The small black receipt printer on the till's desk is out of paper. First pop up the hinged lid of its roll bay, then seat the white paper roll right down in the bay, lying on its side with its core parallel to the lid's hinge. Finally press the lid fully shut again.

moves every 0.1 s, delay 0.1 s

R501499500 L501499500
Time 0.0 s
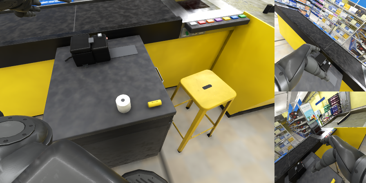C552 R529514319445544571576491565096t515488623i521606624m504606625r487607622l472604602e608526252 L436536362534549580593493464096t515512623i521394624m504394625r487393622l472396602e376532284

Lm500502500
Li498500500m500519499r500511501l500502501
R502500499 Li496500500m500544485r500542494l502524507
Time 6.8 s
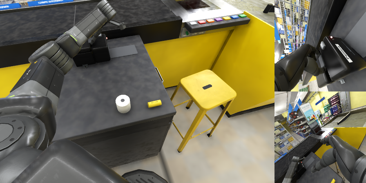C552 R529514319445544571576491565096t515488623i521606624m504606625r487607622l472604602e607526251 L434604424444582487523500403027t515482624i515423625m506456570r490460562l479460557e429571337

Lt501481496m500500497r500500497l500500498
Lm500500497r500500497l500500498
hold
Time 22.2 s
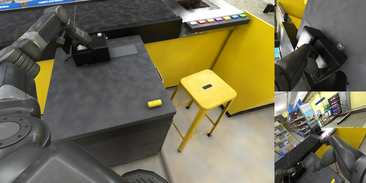C552 R530514319445544571576491565096t515488623i521606624m504606625r487607622l472604602e608526252 L417617419461587529408466480033t513485624i515418626m506455563r490457556l478458551e406567327

L501498499t500503500i500499499
L502498499
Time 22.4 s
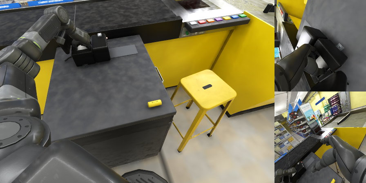C552 R530514319445544571576491565096t515488623i521606624m504606625r487607622l472604602e608526252 L417617419461587529408466480032t513485624i515420626m506455563r490457556l478458551e406567327

L503497500t500504500
L503496500t500505500i500498500
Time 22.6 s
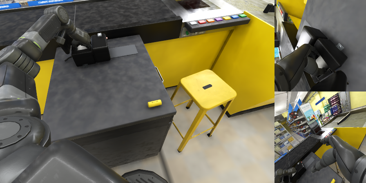C552 R530514319445544571576491565096t515488623i521606624m504606625r487607622l472604602e608526251 L417617419461587529408466480032t513485624i515419626m506455563r490457556l478458551e406567327

L503492499501499498500i500497500
L503485499502499495500t500506500
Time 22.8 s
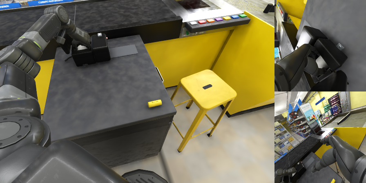C552 R530514319445544571576491565096t515488623i521606624m504606625r487607622l472604602e608526251 L417616419462588529408467479033t513485624i515419626m506455563r490457556l478458551e406567327

L503475499503500492500t500507500
L503467499503500489500i500496500
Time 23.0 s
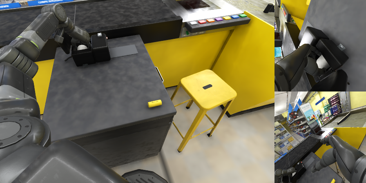C552 R530514319445544571576491565096t515488623i521606624m504606625r487607622l472604602e608526251 L418612419467589531406472479034t513487624i516420626m506455563r490457556l478458551e405566326

L501460499505500489500t500506500i499495499
L497455498507500492500t501499500i500500499m500501504r500501502l500501501e487486492
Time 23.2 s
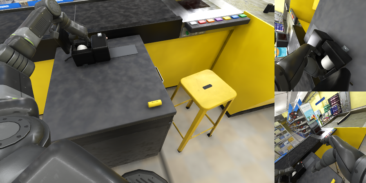C552 R530514319445544571576491565096t515488623i521606624m504606625r487607622l472604602e608526251 L418602419476590535404483478041t513492624i515416625m506455563r490457556l478459551e402564325

L494452496510500496500t501497500i500502500m500500506r500502506l501502505
L492449495515501498500m500500506r500500505l500501504
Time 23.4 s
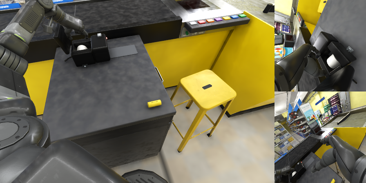C552 R530514319445544571576491565096t515488623i521606624m504606625r487607622l472604602e608526251 L417594419478589540404486477038t514490624i515417625m506456567r490459558l478460553e399561322

L487452494516501498500t501498500m500500506r500501503l500501503
L480455492513501497500i500501500m500501505r500500502l500500502
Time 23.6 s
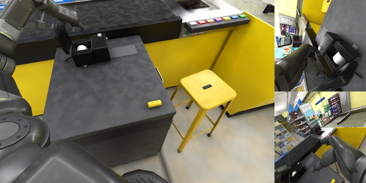C552 R529514319445544571576491565096t515488623i521606624m504606625r487607622l472604602e608526252 L415583419479583551403490477037t514489624i515418626m506456570r490459561l478460555e393558318

L474465492509501495500r500500502
L469479492505501494500m500500502r500500502l501500502
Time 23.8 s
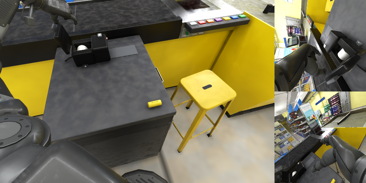C552 R530514319445544571576491565096t515488623i521606624m504606625r487607622l472604602e608526252 L409575418482580557403495477036t515488624i515418625m506457573r490459562l478460556e390555314

L472496492502500495500r500500502
L481514494r500500502l500500502
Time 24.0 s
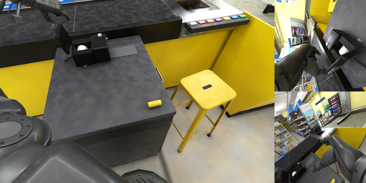C552 R530514319445544571576491565096t515488623i521606624m504606625r487607622l472604602e608526252 L403574416486580559403500477036t515488624i515419625m506456574r490459564l479461557e387554311

L489522496r500500502l500500502
L493518498500500500500
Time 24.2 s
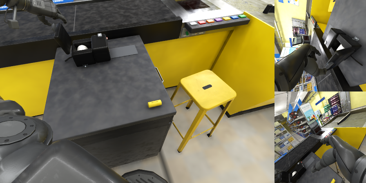C552 R530514319445544571576490565096t515488623i521606624m504606625r487607622l472604602e608526252 L400579415486580559403500477036t515488624i515419625m506456574r490459565l478461559e386552309

L497511498r500501501
hold
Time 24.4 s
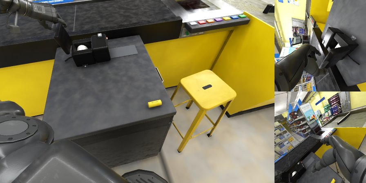C552 R530514319445544571576491565096t515488623i521606624m504606625r487607622l472604602e608526252 L399582415486580559403500477036t515488624i515419625m506456574r490459566l478461559e385552308

hold
hold
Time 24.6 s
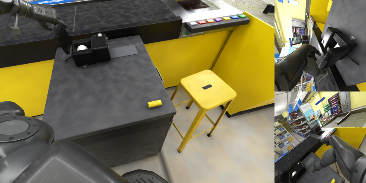C552 R530514319445544571576491565096t515488623i521606624m504606625r487607622l472604602e608526252 L399582415486580559403500477036t515488624i515419625m506456574r490460566l478461559e385552308

hold
hold
L502499500
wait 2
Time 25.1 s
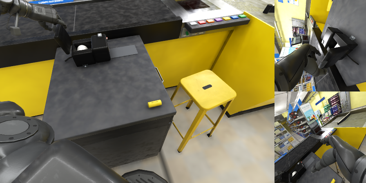C552 R530514319445544571576491565096t515488623i521606624m504606625r487607622l472604602e608526252 L399583415486580559403500477036t515488624i515419625m506456574r490460566l478461559e385552308

hold
L506497500
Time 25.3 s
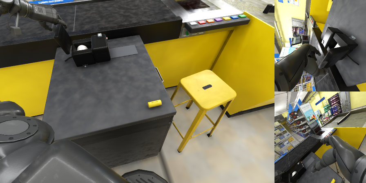C552 R530514319445544571576491565096t515488623i521606624m504606625r487607622l472604602e608526252 L399582415486580559403500477036t515488624i515419625m506456574r490460566l478461559e385552308

L512496502500500499500
L522494504501500497500
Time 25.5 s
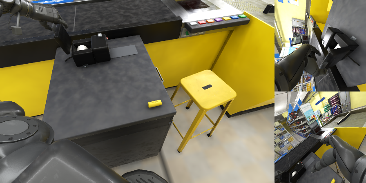C552 R530514319445544571576490565096t515488623i521606624m504606625r487607622l472604602e608526252 L402582416487580559403501477036t515489624i515419625m506456574r490460566l478461559e386553309

L531492506501500496500
L538494508502500495500t500498501
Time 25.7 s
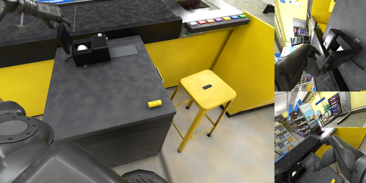C552 R530514319445544571576490565096t515488623i521606624m504606625r487607622l472604602e608526252 L408580417489580559403504477036t515489624i515419625m506456574r490460566l478461559e387554311

L542498510502500493500
L543505510502500492500
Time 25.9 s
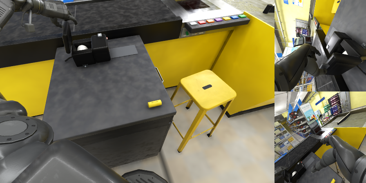C552 R530514319445544571576491565096t515488623i521606624m504606625r487607622l472604602e608526252 L417580420493580560403509477036t515488625i515419625m506456574r490460566l478461559e389556313

L540512509502500493500
L536520508502500493500
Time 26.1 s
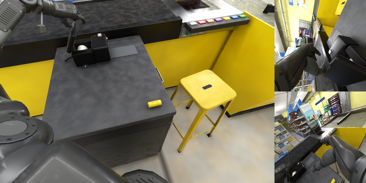C552 R530514319445544571576491565096t515488623i521606624m504606625r487607622l472604602e608526252 L426583422497579561404515477035t515488625i515419625m506456574r490460566l478461559e390558315

L533525507502500493500e506509505
L525526504502500494500t500500499e505510505
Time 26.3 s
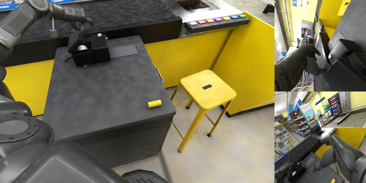C552 R530514319445544571576491565096t515488623i521606624m504606625r487607622l472604602e608526252 L434589424501579562405520477035t515487625i515419625m506456574r490460566l478461559e392561316

L518524503502500494500e504511503
L511521501501500496500
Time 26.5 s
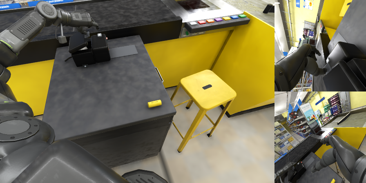C552 R530514319445544571576491565096t515488623i521606624m504606625r487607622l472604602e608526252 L438594424505578563406525477035t515487624i515419625m506456574r490460566l478461559e393563316

L506514500501500497500
L503507500
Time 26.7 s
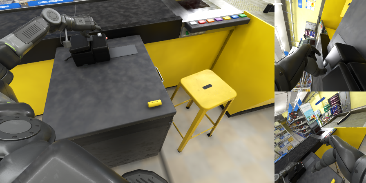C552 R529514319445544571576491565096t515488623i521606624m504606625r487607622l472604602e608525251 L439598425507577563406527477035t515487624i515419625m506456574r490460566l478461559e393564316

L502503499
hold
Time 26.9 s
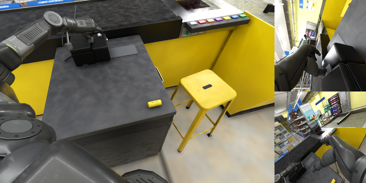C552 R529514319445544571576491565096t515488623i521606624m504606625r487607622l472604602e608525252 L439599425507577564407527477035t514488624i515419625m506456574r490460566l478461559e393565317

hold
hold
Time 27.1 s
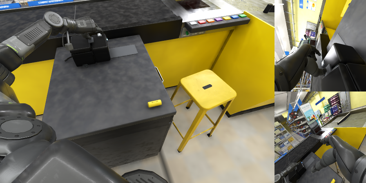C552 R529514319445544571576491565096t515488623i521606624m504606625r487607622l472604602e608526252 L440599425507577564406527477035t514488624i515419625m506456574r490460566l478461559e393565317

L501494499t502503501i500497500
L501487497t502510501i500492500
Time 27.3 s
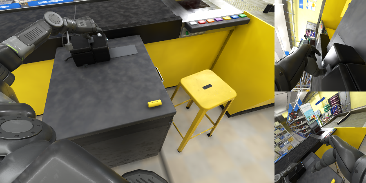C552 R530514319445544571576491565096t515488623i521606624m504606625r487607622l472604602e608526251 L440598425507577563407527477038t515490625i515417626m506456574r490460566l478461559e393565317

L501478492t501514500i500487500
L502472486t500514500i500486500
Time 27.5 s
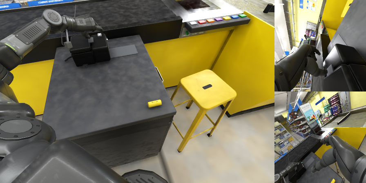C552 R529514319445544571576491565096t515488623i521606624m504606625r487607622l472604602e608526251 L440594423507577563406527477048t516497625i515410626m506456574r490460566l478461559e392562315

L504471477
L505473468
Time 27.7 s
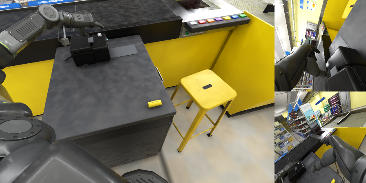C552 R530514319445544571576491565096t515488623i521606624m504606625r487607622l472604602e608526251 L440588419507577564407527477061t515505625i515401626m506456574r490460566l478461559e388558312

L506475462
L506477463
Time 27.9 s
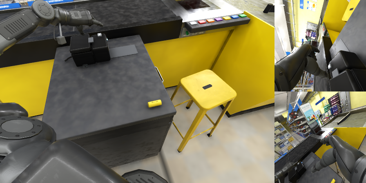C552 R530514319445544571576491565096t515488623i521606624m504606625r487607622l472604602e608526252 L442583411507577564407527477062t515506625i515401626m506456574r490460566l478461559e384550306

L504482472
L503489482
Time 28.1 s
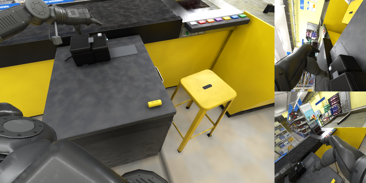C552 R530514319445544571576490565096t515488623i521606624m504606625r487607622l472604602e608526252 L442579405507577564407527477062t515506625i515401626m506456574r490460566l478461559e381544302

L502495492
L502498498
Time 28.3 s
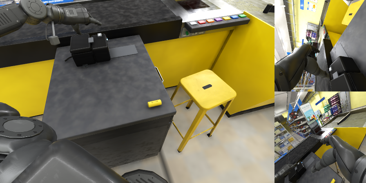C552 R529514319445544571576491565096t515488623i521606624m504606625r487607622l472604602e608526252 L442578403507577564407527477062t515506625i515401626m506456574r490460566l478461559e381542300

L501499500
hold
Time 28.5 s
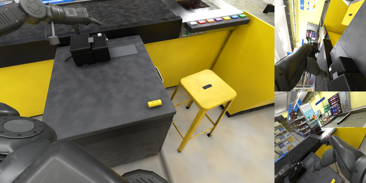C552 R529514319445544571576491565096t515488623i521606624m504606625r487607622l472604602e608526252 L443578403507577563407527477062t515506625i515401626m506456574r490460566l478461559e381542300

hold
hold
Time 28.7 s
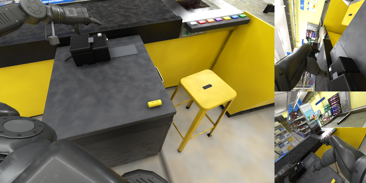C552 R529514319445544571576491565096t515488623i521606624m504606625r487607622l472604602e608526252 L443578403507577563407527477062t515506625i515401626m506456574r490460566l478461559e381542300

hold
hold
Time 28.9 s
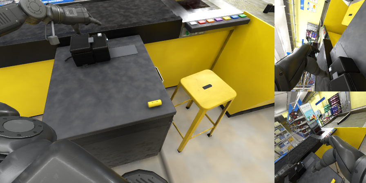C552 R529514319445544571576490565096t515488623i521606624m504606625r487607622l472604602e608526252 L443578403507577563407527477062t515506625i515401626m506456574r490460566l478461559e381542300

hold
hold
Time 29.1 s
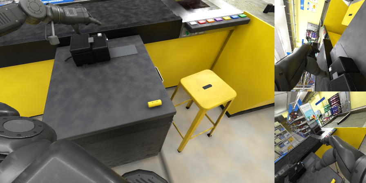C552 R529514319445544571576491565096t515488623i521606624m504606625r487607622l472604602e608526252 L443578403507577563407527477062t515506625i515401626m506456574r490460566l478461559e381542300

hold
